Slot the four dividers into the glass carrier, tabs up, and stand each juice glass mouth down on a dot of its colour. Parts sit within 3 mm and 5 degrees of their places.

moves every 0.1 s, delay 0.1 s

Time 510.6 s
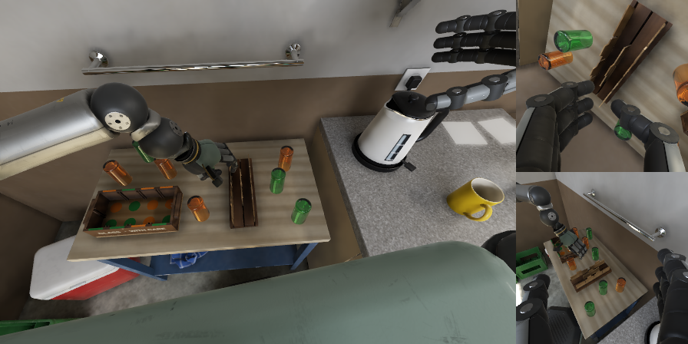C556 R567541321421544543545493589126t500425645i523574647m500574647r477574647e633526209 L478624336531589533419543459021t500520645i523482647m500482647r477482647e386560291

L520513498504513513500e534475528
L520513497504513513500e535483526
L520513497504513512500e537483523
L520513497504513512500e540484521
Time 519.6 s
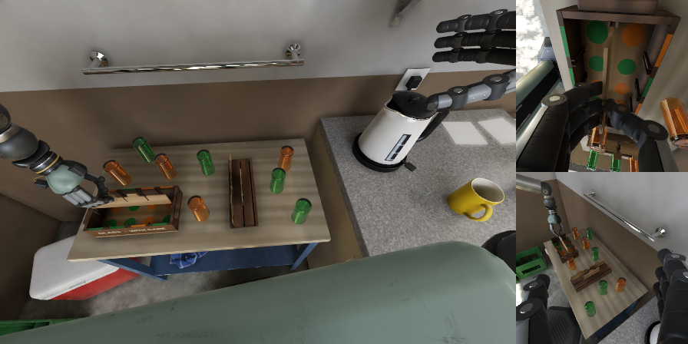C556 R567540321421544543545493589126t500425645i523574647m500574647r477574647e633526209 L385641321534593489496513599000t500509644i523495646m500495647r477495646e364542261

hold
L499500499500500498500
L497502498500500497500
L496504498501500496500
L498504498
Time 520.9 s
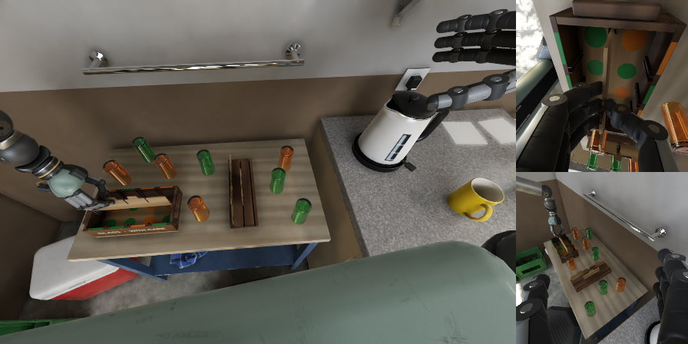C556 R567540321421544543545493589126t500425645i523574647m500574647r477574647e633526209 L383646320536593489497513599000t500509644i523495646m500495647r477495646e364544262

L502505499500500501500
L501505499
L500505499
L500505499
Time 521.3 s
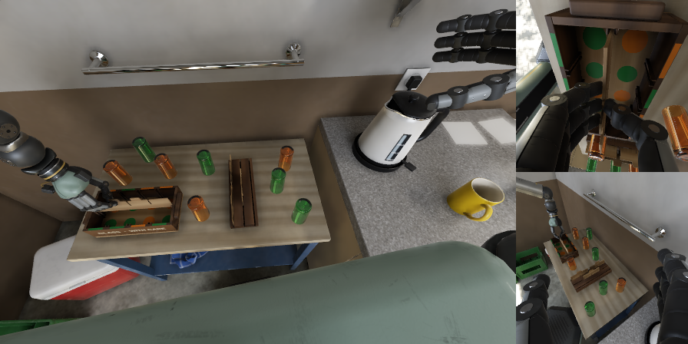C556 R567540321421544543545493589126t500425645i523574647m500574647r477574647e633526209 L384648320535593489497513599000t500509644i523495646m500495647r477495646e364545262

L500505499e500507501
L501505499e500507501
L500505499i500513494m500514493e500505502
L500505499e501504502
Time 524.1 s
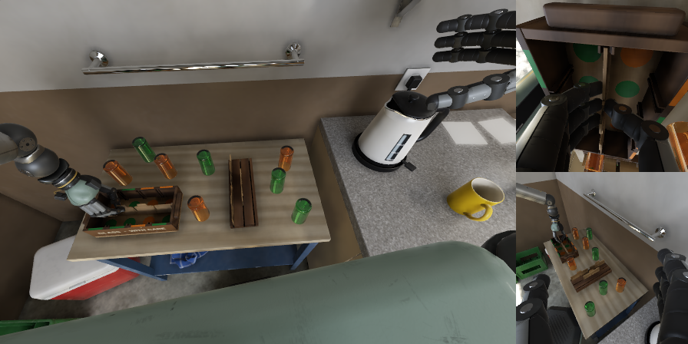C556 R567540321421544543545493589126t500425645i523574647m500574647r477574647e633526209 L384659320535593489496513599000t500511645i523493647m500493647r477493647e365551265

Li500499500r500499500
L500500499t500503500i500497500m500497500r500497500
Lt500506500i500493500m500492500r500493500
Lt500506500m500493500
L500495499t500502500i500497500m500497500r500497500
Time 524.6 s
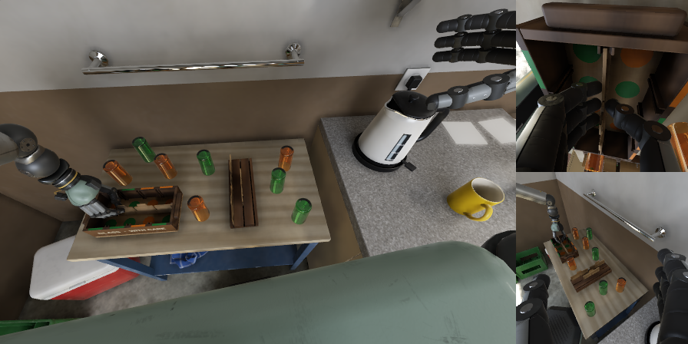C556 R567540321421544543545493589126t500425645i523574647m500574647r477574647e633526209 L384659320535593489497513599008t500515645i523489647m500489647r477489647e365551265

L500485499t500504500i500496500m500497500r500496500
L504475502500498500500t500505500i500495500m500495500r500495500
L513470505500492500500t500504500r500495500
L524471509500487500500t500502500
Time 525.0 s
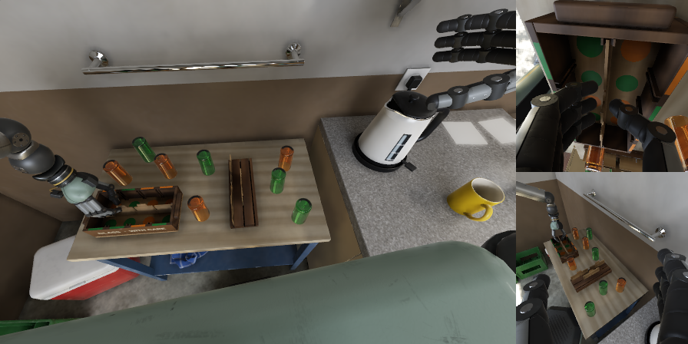C556 R567540321421544543545493589126t500425645i523574647m500574647r477574647e633526209 L385652321535593490494513599018t500519645i523484647m500484647r477484647e364548262

L534477512500484500500i500498500
L540484515500482500500
L541489515500481500500
L540491515500481500500
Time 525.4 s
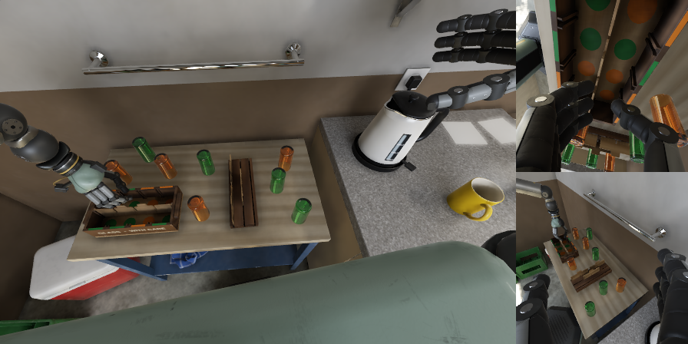C556 R567540321421544543545493589126t500425645i523574647m500574647r477574647e633526210 L400643327536593499470513594021t500521645i523482647m500482647r477482647e363548260

L539493514500481499500e502500506
L538495514500481499500
L537495513500481500500
L536497513500481500500
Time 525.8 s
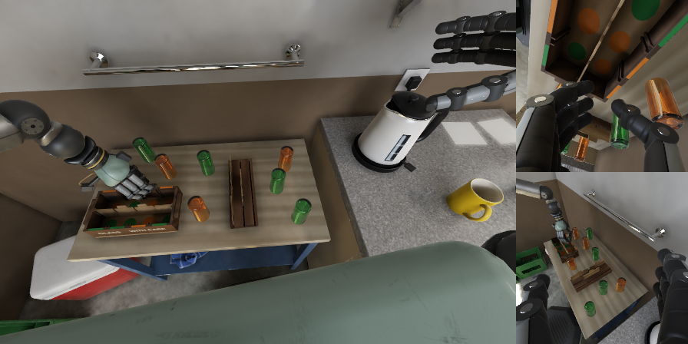C556 R567541321421544543545493589126t500425645i523574647m500574647r477574647e633526209 L416641334536593509445513582021t500521645i523481647m500482647r477482647e364549263

L537497513500481500500
L537498513500481500500
L536498513500481500500
L536499513501481500500e514503522
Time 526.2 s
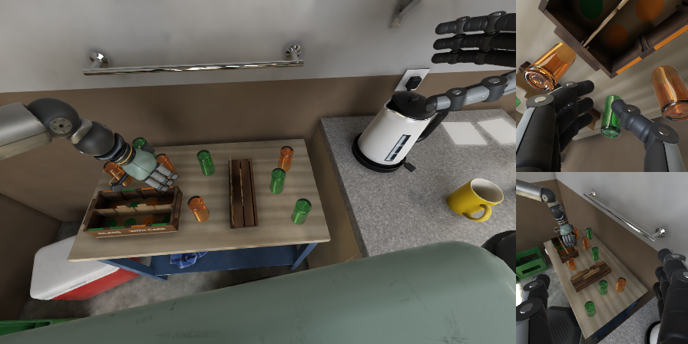C556 R567541321421544543545493589126t500425645i523574647m500574647r477574647e633526209 L432640340532593518424514563021t500521645i523481647m500482647r477482647e369551271

L536500513501481500500e517502525
L537500514500481500500e522503529
L538501514500481500500e526504531
L539503514500481500500
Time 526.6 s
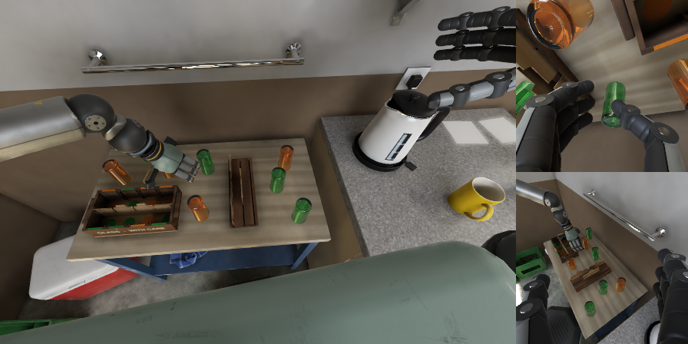C556 R567540321421544543545493589126t500425645i523574647m500574647r477574647e633526209 L448639347525593526409514540021t500521645i523481647m500482647r477482647e378552283

L539504514500481500500
L540506515501481500500
L541510515501481500500
L538513514500483500500
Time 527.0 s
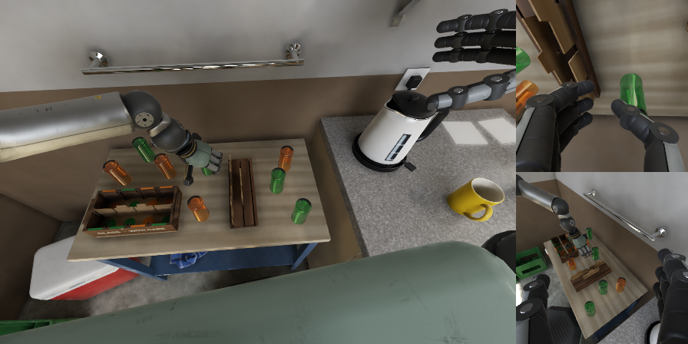C556 R567540321421544543545493589126t500425645i523574647m500574647r477574647e632526209 L465642354517593532402514513021t500521645i523481647m500482647r477482647e393556297

L528517510500486500500e536512520
L515515505501491500500e523508511
L505509501501496500500
hold
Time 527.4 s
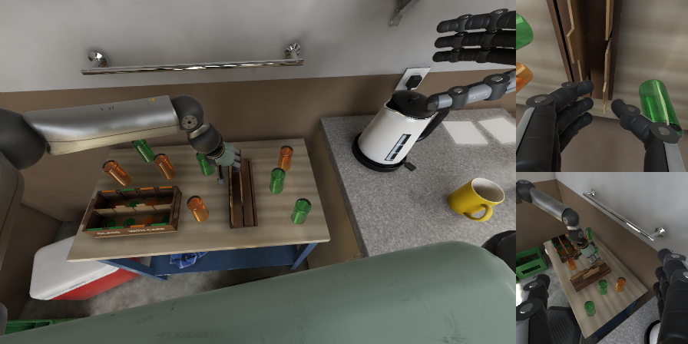C556 R567541321421544543545493589126t500425645i523574647m500574647r477574647e632526209 L475649358511593535401514495021t500521645i523481647m500482647r477482647e404560302

hold
hold
hold
hold
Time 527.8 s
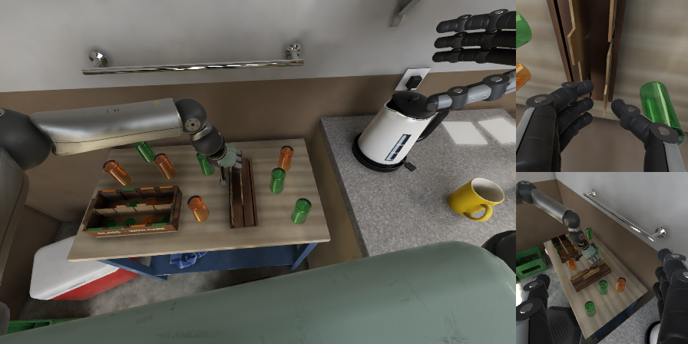C556 R567540321421544543545493589126t500425645i523574647m500574647r477574647e632526209 L475649358511593535401514495021t500521645i523481647m500482647r477482647e404560302

L499498499
hold
hold
hold
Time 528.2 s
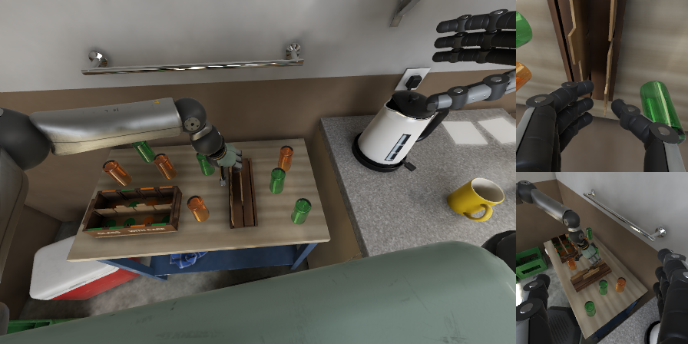C556 R567540321421544543545493589126t500425645i523574647m500574647r477574647e632526209 L475649358511593535401514495021t500521645i523481647m500482647r477482647e404560302

L499506498t500499500i500502500m500502500r500501500
L498512498499499499500t500496500i500505500m500505500r500505500
L498515498t500495500i500506500m500506500
L499513498500500500500t500495500i500506500m500506500r500505500
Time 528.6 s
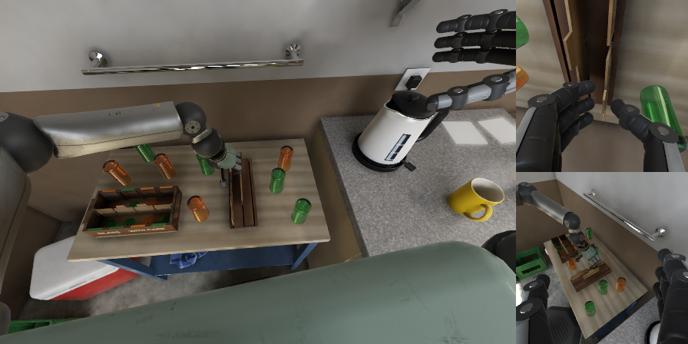C556 R567540321421544543545493589126t500425645i523574647m500574647r477574647e632526209 L475653358512593534401515494015t500518645i523485647m500485647r477485647e404562302

L499508498t500495500i500506500m500506500r500506500
L500503499t500495500i500506500m500506500r500506500
L500501499t500495500i500506500m500506500r500506500
Lt500495500i500506499m500506499r500506499
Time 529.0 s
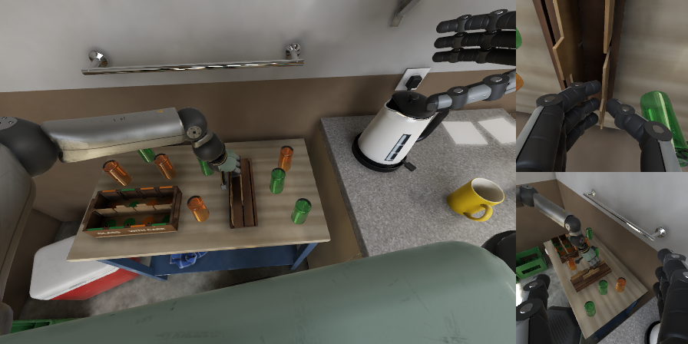C556 R567540321421544543545493589126t500425645i523574647m500574647r477574647e632526209 L475656358511593535401514494003t500513645i523492647m500492647r477491647e404564302

Lt500495500
Lt500496499
Lt500487493i500507497m500507497r500506497
Lt500478487i500512494m500512494r500511494
Lt500476485i500514493m500514493r500513493
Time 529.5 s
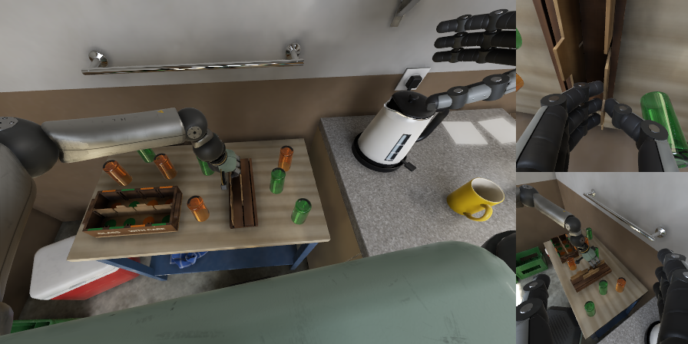C556 R567540321421544543545493589126t500425645i523574647m500574647r477574647e632526209 L475656358511593534401514494000t500510645i523494647m500494647r477494646e404564302

Lt500477486m500515493r500513494
hold
Lt500478487
L499498499
L499491499
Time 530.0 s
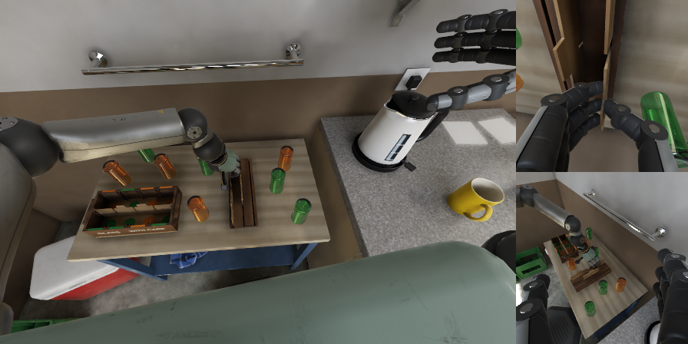C556 R567540321421544543545493589126t500425645i523574647m500574647r477574647e632526209 L475656358511593534401514494000t500509644i523494646m500495646r477494646e404564302

L499483499
L499474499
L498467499
L494457497e493474499
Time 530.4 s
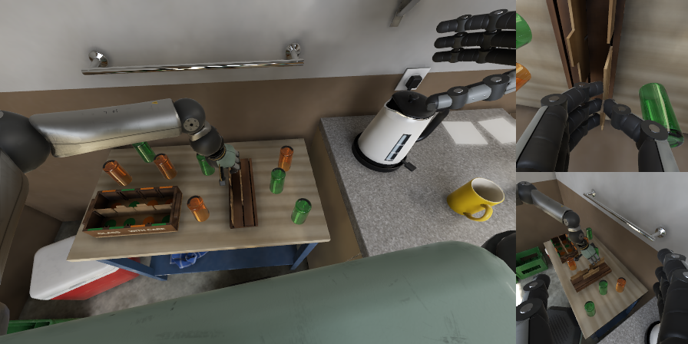C556 R567540321421544543545493589126t500425645i523574647m500574647r477574647e632526209 L475646358511593535401514494000t500509644i523494646m500495646r477494646e403559302

L486452494e485469495
L472459488
L459471482
L451481478
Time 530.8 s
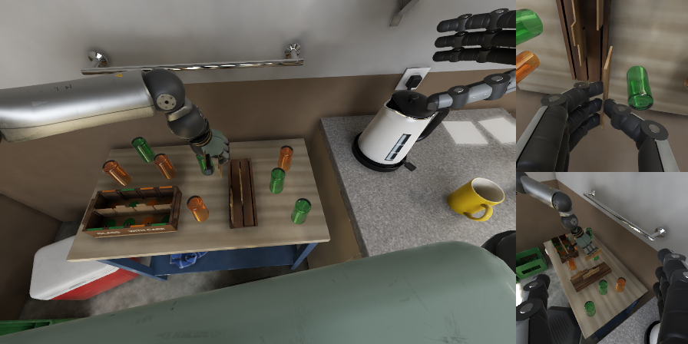C556 R567540321421544543545493589126t500425645i523574647m500574647r477574647e632526209 L464629353511593535401514494000t500509644i523494646m500495646r477494646e391548296

L448487477
L449492477
L448495477500501500500e462496457
Re500498501 L448498477
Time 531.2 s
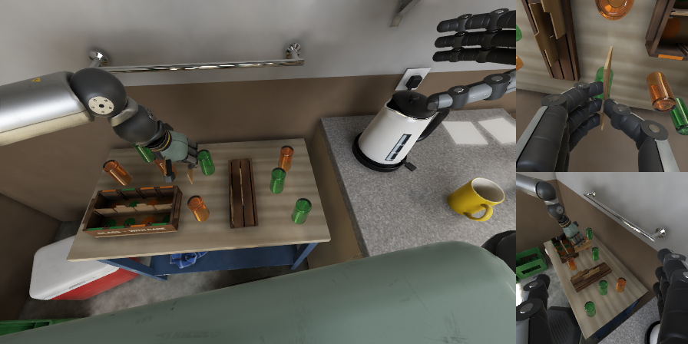C556 R567540321421544543545493589126t500425645i523574647m500574647r477574647e633526209 L442625343512593535401514495000t500509644i523494646m500495646r477494646e374546278

L447499477
L447500476
L448503476499500500500
L448504477
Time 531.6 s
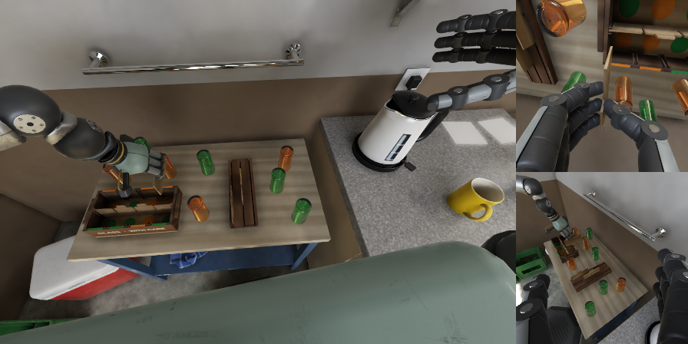C556 R567540321421544543545493589126t500425645i523574647m500574647r477574647e633526209 L419625333512593535401514495000t500509644i523494646m500495646r477494646e361548256

L450506477499501500500
L449509477
L450511478
L451515478
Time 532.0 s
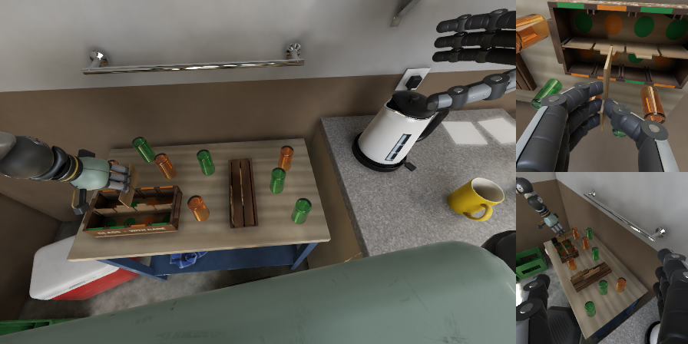C556 R567540321421544543545493589126t500425645i523574647m500574647r477574647e633526210 L397629324512593534401514496000t500509644i523494646m500495646r477494646e356550235

L454517479
L465520483
L479520490
L490512496
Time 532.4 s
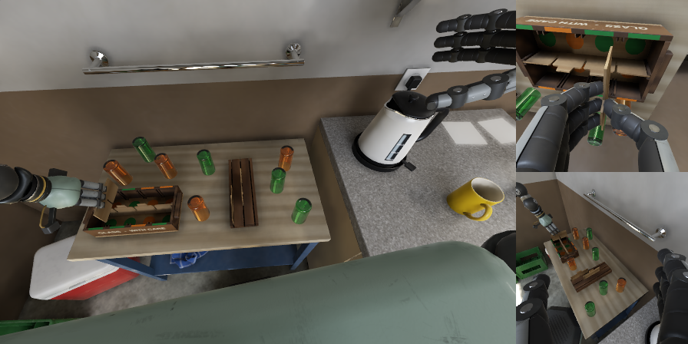C556 R567540322421544543545493589126t500425645i523574647m500574647r477574647e633525210 L382638318512593534401514496000t500509644i523494646m500495646r477494646e356552224

hold
L501499499
L501499499501500500500
hold
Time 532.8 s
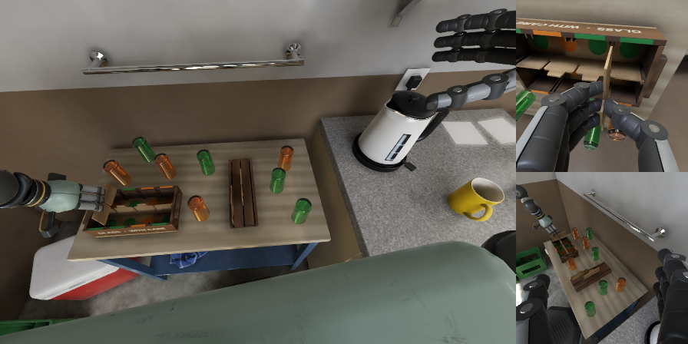C556 R567540322421544543545493589126t500425645i523574647m500574647r477574647e633525210 L381639317512593534401514496000t500509644i523494646m500495646r477494646e355552223

hold
L501499499
hold
L501500498502500500500
L501502496506501500500
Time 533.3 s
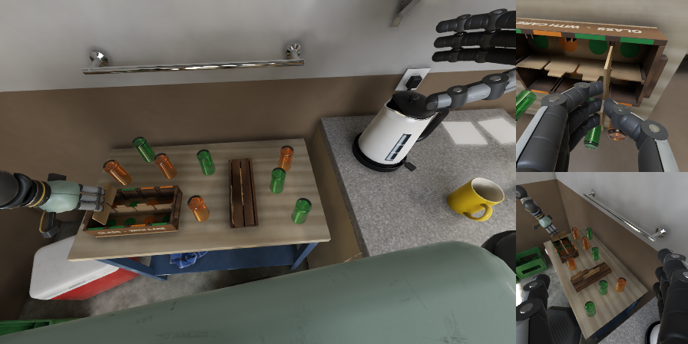C556 R567540322421544543545493589126t500425645i523574647m500574647r477574647e633525210 L381639317512593535401514496000t500509644i523494646m500495646r477494646e356552222

L501503495507501499500
L501504496
L500504498
L501504498
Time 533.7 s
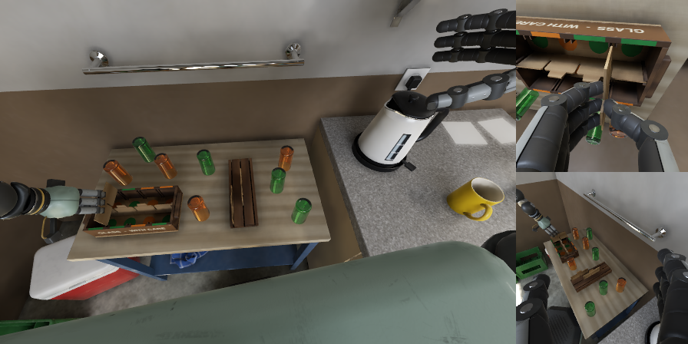C556 R567540322421544543545493589126t500425645i523574647m500574647r477574647e633525210 L382641316513590541401515498000t500509644i523494646m500495646r477494646e356552218

L501504498499500500500
L500503499497500500500
L500503501495500500500
L500503502496500500500
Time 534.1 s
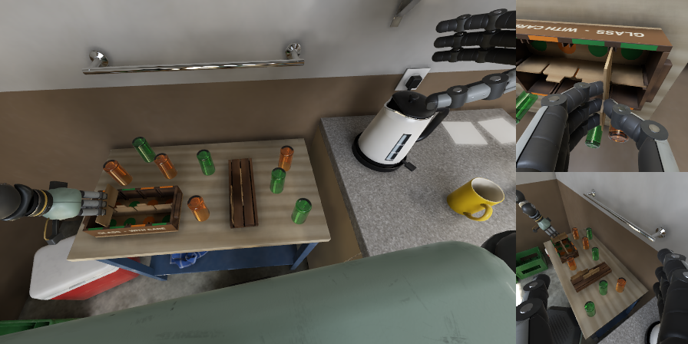C556 R567540322421544543545493589126t500425645i523574647m500574647r477574647e633525210 L382642316513591538401515498000t500509644i523495646m500495646r477494646e356553221

L500504502497500500500
L500504502497500500500
L501504501
L500504500
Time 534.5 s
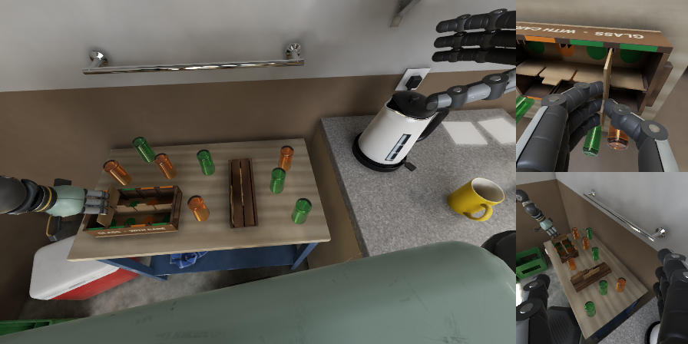C556 R567540322421544543545493589126t500425645i523574647m500574647r477574647e633525210 L382644317513593534401515497000t500509644i523494646m500495646r477494646e356553225

L500505498
L500505498
L500505499
L500505499
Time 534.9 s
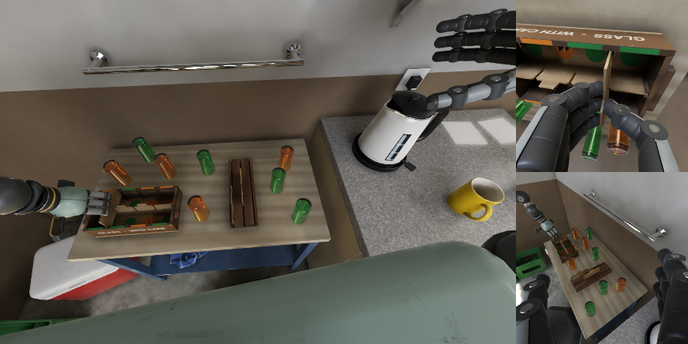C556 R567540322421544543545493589126t500425645i523574647m500574647r477574647e633525210 L381647317513593534401515497000t500509644i523495646m500495646r477494646e356554225

L501505499
L501505499
L501505499
L500505499
